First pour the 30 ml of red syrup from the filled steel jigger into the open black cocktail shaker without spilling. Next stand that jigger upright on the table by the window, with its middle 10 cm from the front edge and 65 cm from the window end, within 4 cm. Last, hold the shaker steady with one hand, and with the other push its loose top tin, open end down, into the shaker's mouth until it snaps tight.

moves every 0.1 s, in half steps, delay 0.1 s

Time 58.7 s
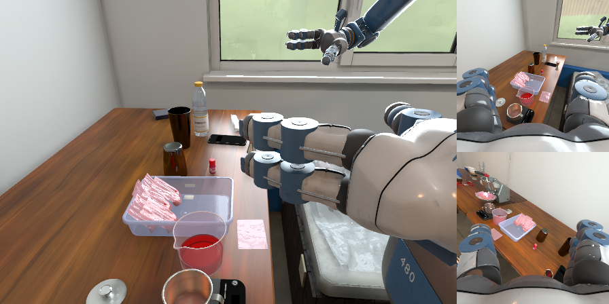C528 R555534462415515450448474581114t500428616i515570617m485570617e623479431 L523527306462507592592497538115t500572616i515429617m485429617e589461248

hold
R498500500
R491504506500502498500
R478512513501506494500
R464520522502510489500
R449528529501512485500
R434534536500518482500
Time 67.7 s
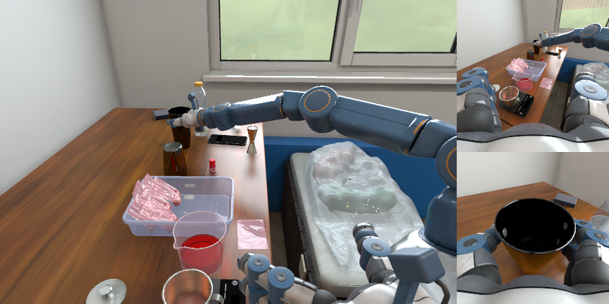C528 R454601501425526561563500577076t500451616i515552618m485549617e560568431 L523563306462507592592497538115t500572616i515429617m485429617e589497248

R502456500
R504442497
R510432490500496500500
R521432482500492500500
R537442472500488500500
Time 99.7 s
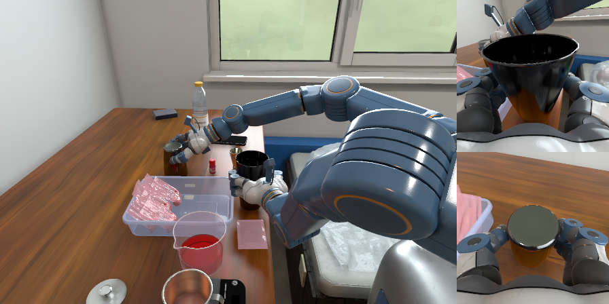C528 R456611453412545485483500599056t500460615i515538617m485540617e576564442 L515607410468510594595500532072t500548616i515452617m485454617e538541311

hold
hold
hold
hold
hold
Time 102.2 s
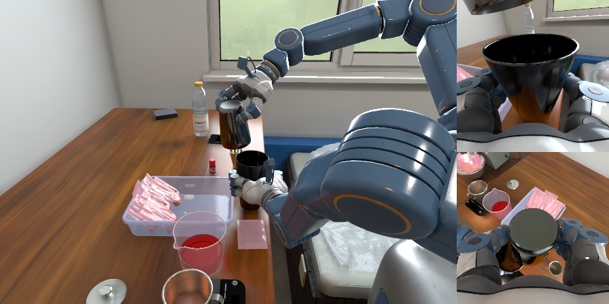C528 R504564418435563457446500584055t500460615i515537617m484539617e614512429 L515607410468510594595500532072t500548616i515452617m485455617e538541311

R538512474e531494490
R523512483e518500496
R511510492
R504508499
R502504500
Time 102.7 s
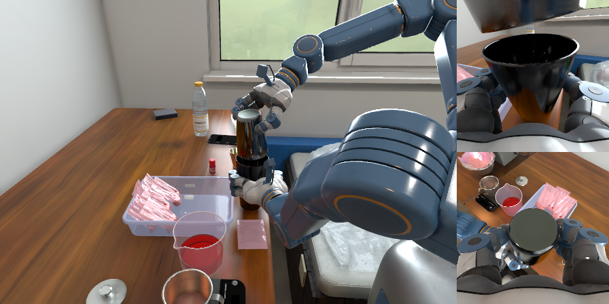C528 R513568412435563457445500583055t500460615i515537617m485539617e622511427 L515607410468510594595500532072t500548616i515452617m485455617e538541311

hold
hold
hold
R500504500
R500508500
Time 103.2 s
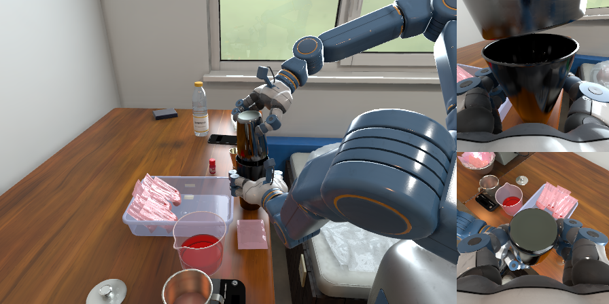C528 R513568412435562457445500583055t500460615i515537617m485539617e622511427 L515607410468510594595500532072t500548616i515452617m485455617e538541311

R500512500
R500514498
R497512496
R495508495
R493502493
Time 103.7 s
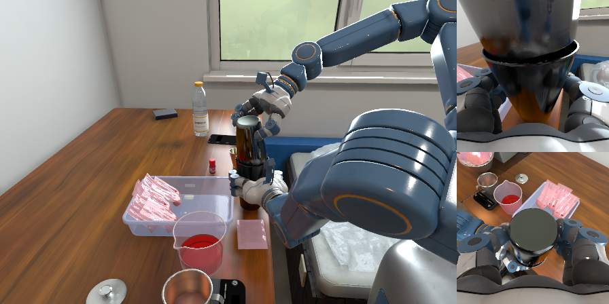C528 R512572412435563457445500583055t500460615i515537617m485539617e621512428 L515607410468510594595500532072t500548616i515452617m485455617e538541311

R495502495498500502500
R500504500494500509500
R507508505491500514500
R512508508491500514500
R512508508491500514500
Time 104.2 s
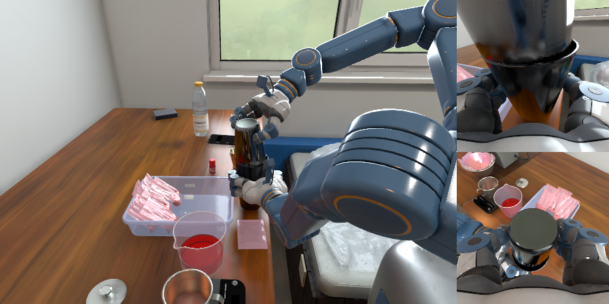C528 R512573411432557454445500583055t500460615i515537617m484539617e622517432 L515607410468510594595500532072t500548616i515452617m484455617e538541311

R511508506493500514500m502485496
R512508508492500512500
R509506506493500507500
R507504503497500505500
hold
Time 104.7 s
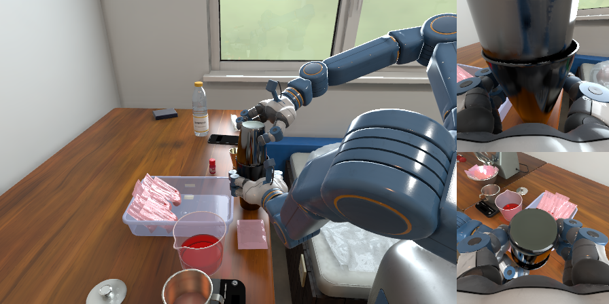C528 R515576413426546451445500583055t500460615i515537617m485539617e629527439 L515607410468510594595500532072t500548616i515452617m485455617e538541311

hold
hold
hold
R502504500
R502510500
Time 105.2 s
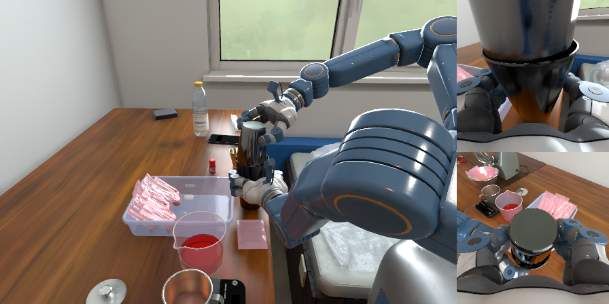C528 R515576413426546451445500583055t500460615i515537617m485539617e630528440 L515607410468510594595500532072t500548616i515452617m485455617e538541311

R502516500
R502518500
R502516500
R500516500i498486497m501485497
R500518502
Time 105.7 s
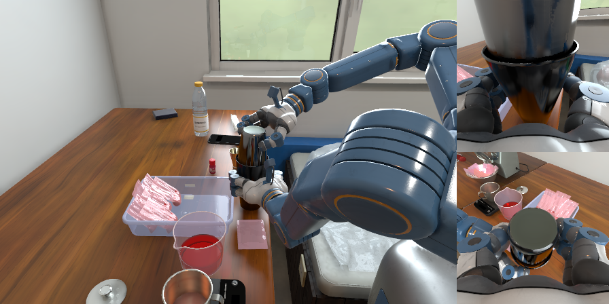C528 R516579413426545451445500583055t500460615i516537617m486539617e630530441 L515607410468510594595500532072t500548616i515452617m485455617e538541311

R500522502
R500524502i498487496m498485497
R498524502
hold
hold
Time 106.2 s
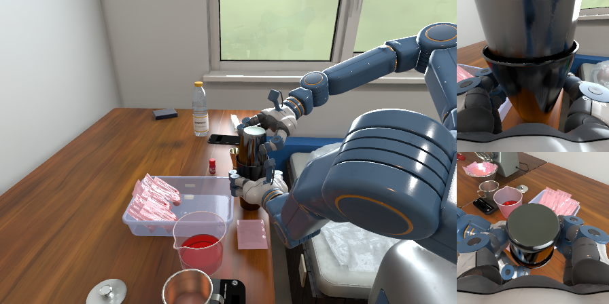C528 R516581413426545451444500583056t500459615i520536617m490540617e629532442 L515607410468510594595500532072t500548616i515452617m485455617e538541311

R500506502
R500500502
R498496502
R500492502498500500500
hold
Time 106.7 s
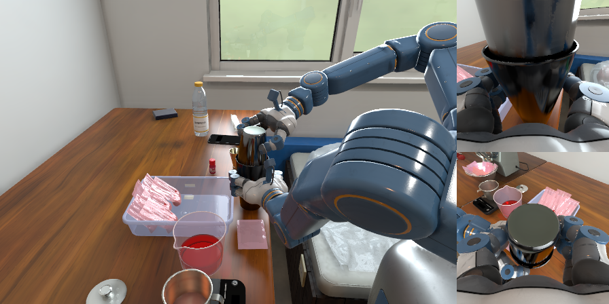C528 R516581414426546451445500583056t500459615i519536617m489540617e629531441 L515607410468510594595500532072t500548616i515452617m485455617e538541311

hold
Rt500518495i499486496m499485496
hold
Lt500486498i500512499m500512499
Lt500495500i500504500m500504500
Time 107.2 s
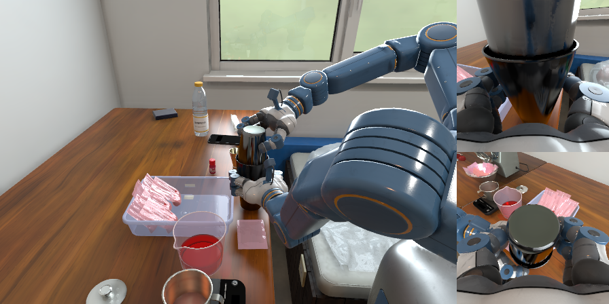C528 R516581414426545450444500583056t500459615i518537617m487540617e630532442 L515607410468510594595500532072t500548616i516452617m485455617e538540311

Lt500501500i500499500m500499500
Lt500501500
Lt500501500i500498500m500498500
Lt500502500i500498500m500498500
Lt500505500i500494500m500493500
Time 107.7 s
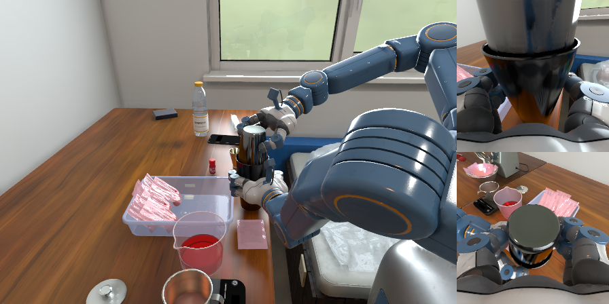C528 R516580414426545450444500583056t500459615i518537617m487539617e630531441 L515607410468510594595500532076t500550616i516450617m485453617e538541311

Ri500486496m500485497 Lt500512500i500489500m500488500
Lm500488500
hold
hold
Lt500501500
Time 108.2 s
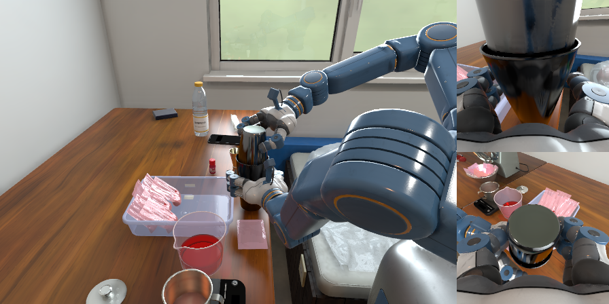C528 R516580414426545450444500583056t500459615i518537617m487539617e630531441 L515607410468510594595500532097t500561616i516440617m485441617e538541311

hold
Ri501486496m501485496 Li499500500
hold
R500494500 L503498493
R500486500500502500500 L505496485
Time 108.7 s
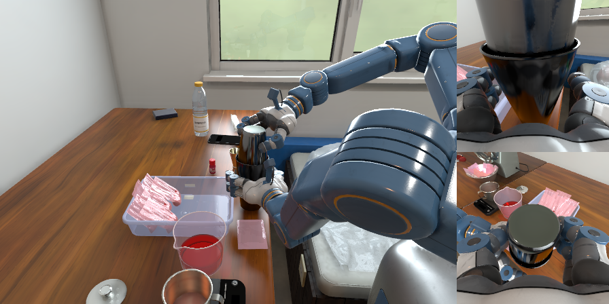C528 R516580414426545450445500583056t500459615i518537617m488540617e630531441 L515607410468510594595500532100t500562616i515439617m485440617e538541311

R500474500500504500500 L511494471
R500462502500504500500 L514490458
R499444504500508500500 L515484444498500500500
R495428507500514500500 L519478431496500499500t500502500i500498500m500498500
R486424511500520500500 L519468421493500497500e509450435
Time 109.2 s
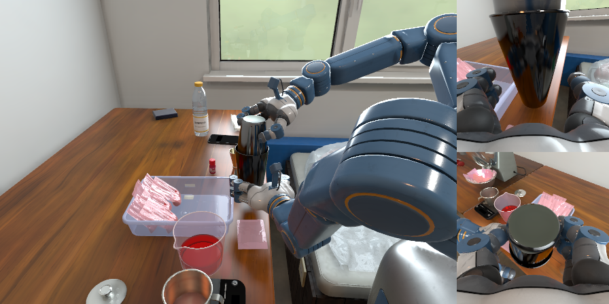C528 R515572414424545453448501585056t500459615i519537617m488540617e631525438 L518605401468511594595500532100t500562616i515439617m485440617e538535305

R471430518500524500500 L516462415491500498500t500502500i500498500m500498500e518440427
R454444527500528500500 L511458414491500496500t500503500i500498500m500497500
R440458538500532502500 L510456418489500496500i500498500
R430474547500536502500 L508462429489500498500t500503500i500497500m500497500
R421486555500538500500 L507468442491502498500
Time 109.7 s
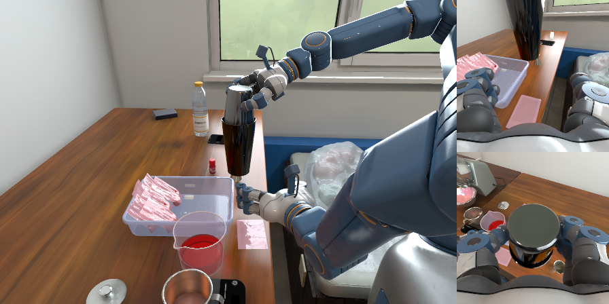C528 R506556421415545473470501595056t500459615i519537617m488540617e626512427 L522594378468519593594500533107t500565616i515436617m485436617e545519286

R423496564500538500500m501485496 L502478461t500501500
R431500571500536500500 L502486477498500498500
R442506579502534500500 L502494489498500498500
R451510583502534502500
R459516590502534502500
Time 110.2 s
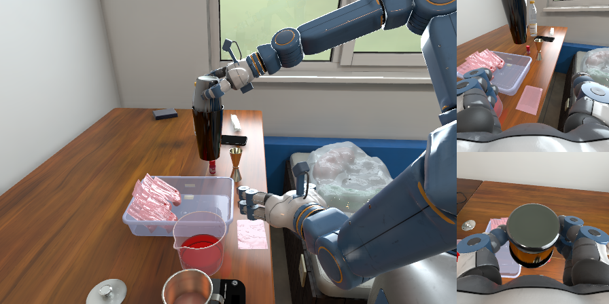C528 R486555438411546502503501600056t500459615i519537617m489540617e606506421 L523589369469524592595500532111t500567616i515434617m485434617e551511278

R462522597500532500500
R465524601500532500500
R465526601502532500500
R465524599502532498500
R465524599502532498500
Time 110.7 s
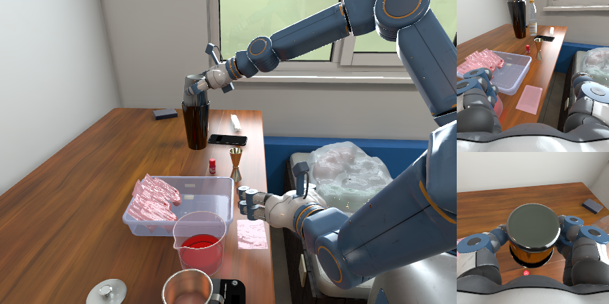C528 R475561464415545528532501595056t500460615i519537617m489540617e588511420 L523589369469524592595500532111t500567616i515434617m485434617e552511278

R464528595502530500500
R463532591502530500500 L502498500
R462540583502526500500
R459542569502520500500
R466548554502516500500
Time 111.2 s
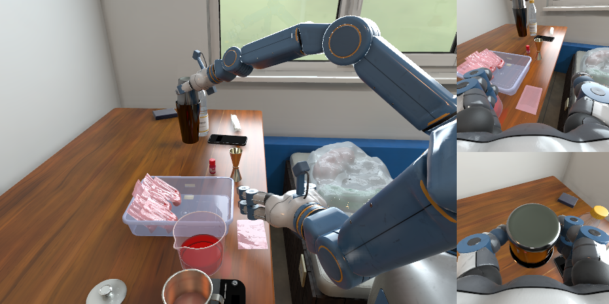C528 R464569490426546550556501583056t500460615i519537617m489540617e563526416 L523589369469524592595500532111t500567616i515434617m485434617e552511278

R473546536502510500500i501486496m501485496
R482536522502506500500
R490526512
R497514505
R500506500
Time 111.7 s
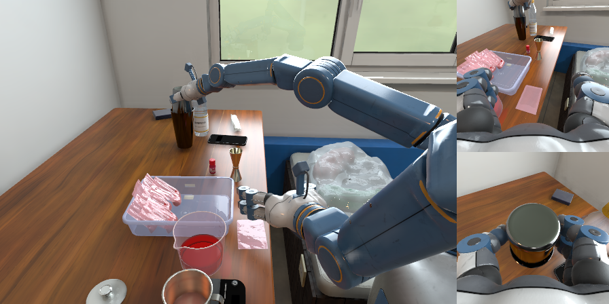C528 R457580499431546556563501577056t500460615i520537617m490540617e552547417 L523589369469524592595500532111t500567616i515434617m485434617e552511278

hold
hold
R502498500
hold
hold
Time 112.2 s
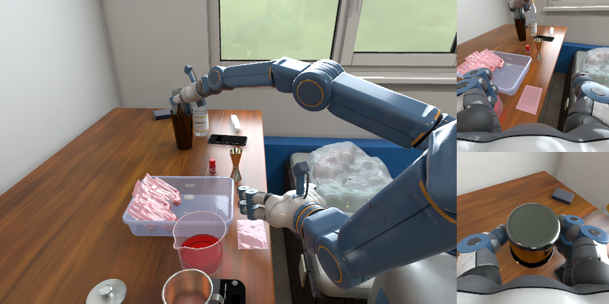C528 R457581499431546556563500577056t500460615i520536617m490540617e552548417 L523589369469524592595500532111t500567616i515434617m485434617e552511278

hold
hold
L502498500
hold
hold
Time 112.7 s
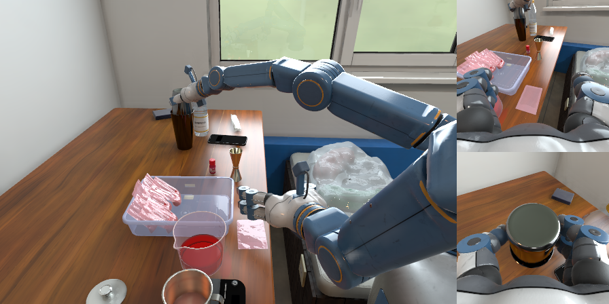C528 R457581499431546556563500577056t500460615i520536617m490540617e552548417 L523589369469524592595500532111t500567616i515434617m485434617e552511278

R502498500
R502502500t500514497i500490498m500488498
Rt500505499i500496499m500496499
Rt500499500i500501500m500501500
Rt500499500i500501500m500501500
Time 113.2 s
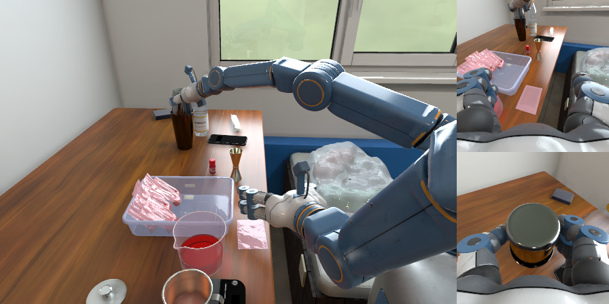C528 R457581499431546556563500577056t500459615i520537617m490540617e552548417 L523589369469524592595500532111t500567616i515434617m485434617e552511278

Rt500498500i500502500m500502500
Rt500498500i500502500m500502500
Rt500495500i499507500m499506500
Rt500488500i497513500m497511500
Rt500485500i496513500m496510500
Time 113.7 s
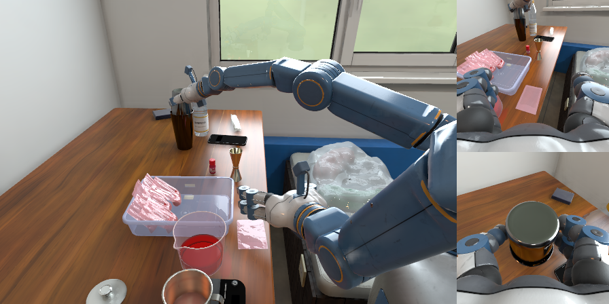C528 R457581499431546556563500577063t500455615i520540617m490543617e552548417 L523589369469524592595500532111t500567616i515434617m485434617e552511278

Rt500492500i496510500m496507500
hold
Rt500501500
hold
R505494497
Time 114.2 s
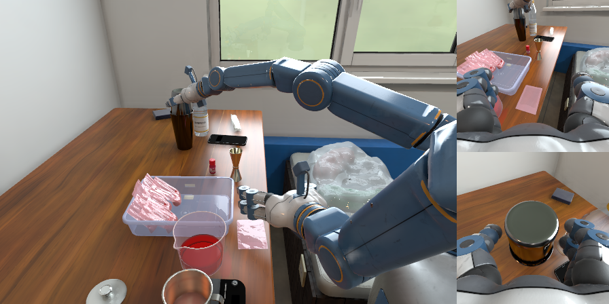C528 R457581499431546556563500577085t500445616i516553617m485552617e552548417 L523589369469524592595500532111t500567616i515434617m485434617e552511278

R513488491t500498500i500502500m499503500
R523480481i500503500
R531472473
R542462465t500495500i500505500m500505500
R551456457t500498500i500502500m500502500
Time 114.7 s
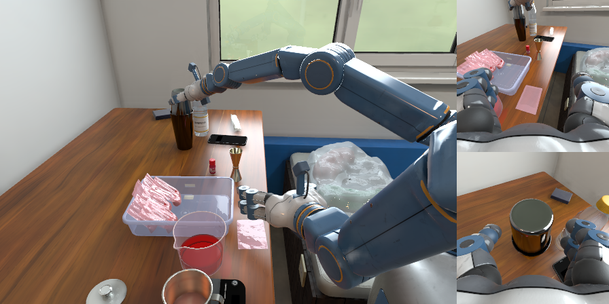C528 R462578496431546556563500577088t500444616i516555617m485555617e556536415 L523589369469524592595500532111t500567616i515434617m485434617e552511278

R556452452t500493500i500507500m500507500
R556454454t500498500i500502500m500502500
R548462464t500493500i500507500m500507500
R537470472t500494500i500506500m500506500
R525480481t500495500
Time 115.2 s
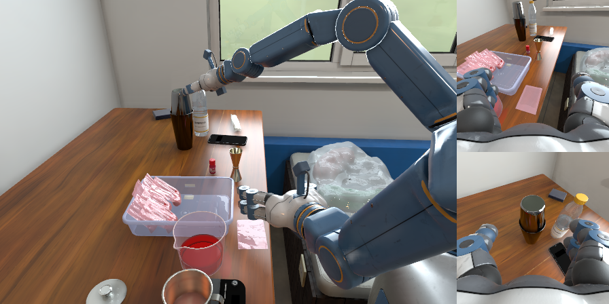C528 R476566484431545556563500578099t500438616i516560617m485560617e570513408 L523589369469524592595500532111t500567616i515434617m485434617e552511278

R516486489
hold
R502498500
hold
hold
